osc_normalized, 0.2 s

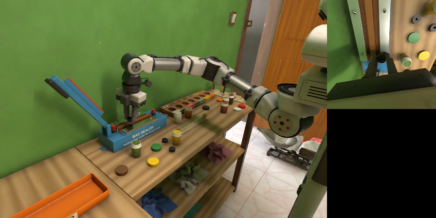R 733 295 114, 11 -1 -99, -97 -22 -10, 24. Base. Camera 149 743 495, 61 -67 -42, -73 -68 4

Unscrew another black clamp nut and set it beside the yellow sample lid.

[-0.300, -0.036, -0.004, 0.038, 0.029, -0.432, 0.63, 0.000, 0.000, 0.000]
